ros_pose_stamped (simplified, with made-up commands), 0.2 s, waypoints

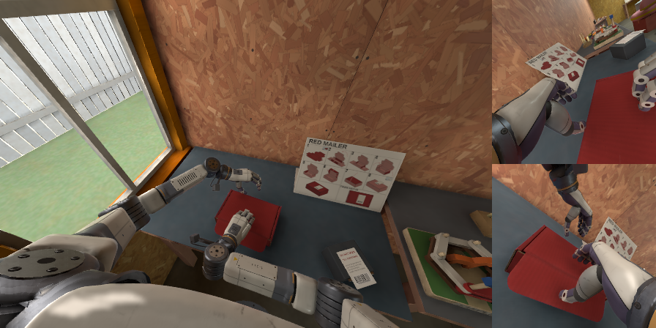R 399 129 85, 40 -6 -92, 90 -15 40, 76, tips 16 2 124, 21 93 125, 4 93 125, -13 94 122, -28 95 107. L 565 124 113, 4 -41 -91, -37 84 -40, 53, tips 16 -13 124, 21 -80 126, 4 -80 125, -13 -81 122, -27 -83 109. Camera 127 23 749, 67 20 -72, 28 -96 0
right_pose: {position: {x: 0.3987, y: 0.1290, z: 0.0846}, orientation: {x: 0.746, y: 0.634, z: 0.133, w: 0.156}}
right_gripper: {position: 0.0763}
right_thumb: {thumb_x: 0.0164, thumb_y: 0.0018, thumb_z: 0.1243}
right_index: {index_x: 0.0212, index_y: 0.0931, index_z: 0.1255}
right_middle: {middle_x: 0.0040, middle_y: 0.0930, middle_z: 0.1250}
right_ring: {ring_x: -0.0126, ring_y: 0.0941, ring_z: 0.1216}
right_little: {little_x: -0.0278, little_y: 0.0953, little_z: 0.1069}
left_pose: {position: {x: 0.5649, y: 0.1245, z: 0.1127}, orientation: {x: 0.189, y: -0.959, z: 0.212, w: 0.020}}
left_gripper: {position: 0.0525}
left_thumb: {thumb_x: 0.0157, thumb_y: -0.0129, thumb_z: 0.1245}
left_index: {index_x: 0.0211, index_y: -0.0803, index_z: 0.1256}
left_middle: {middle_x: 0.0039, middle_y: -0.0805, middle_z: 0.1255}
left_ring: {ring_x: -0.0128, ring_y: -0.0810, ring_z: 0.1217}
left_little: {little_x: -0.0271, little_y: -0.0828, little_z: 0.1090}

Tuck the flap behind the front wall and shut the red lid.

right_pose: {position: {x: 0.3989, y: 0.1286, z: 0.0840}, orientation: {x: 0.746, y: 0.634, z: 0.133, w: 0.156}}
right_gripper: {position: 0.0782}
right_thumb: {thumb_x: 0.0151, thumb_y: -0.0006, thumb_z: 0.1239}
right_index: {index_x: 0.0213, index_y: 0.0936, index_z: 0.1256}
right_middle: {middle_x: 0.0040, middle_y: 0.0932, middle_z: 0.1250}
right_ring: {ring_x: -0.0126, ring_y: 0.0943, ring_z: 0.1216}
right_little: {little_x: -0.0277, little_y: 0.0953, little_z: 0.1070}
left_pose: {position: {x: 0.5787, y: 0.1061, z: 0.1085}, orientation: {x: 0.162, y: -0.967, z: 0.198, w: 0.014}}
left_gripper: {position: 0.0526}
left_thumb: {thumb_x: 0.0155, thumb_y: -0.0132, thumb_z: 0.1245}
left_index: {index_x: 0.0211, index_y: -0.0805, index_z: 0.1256}
left_middle: {middle_x: 0.0039, middle_y: -0.0804, middle_z: 0.1255}
left_ring: {ring_x: -0.0128, ring_y: -0.0811, ring_z: 0.1217}
left_little: {little_x: -0.0271, little_y: -0.0820, little_z: 0.1089}
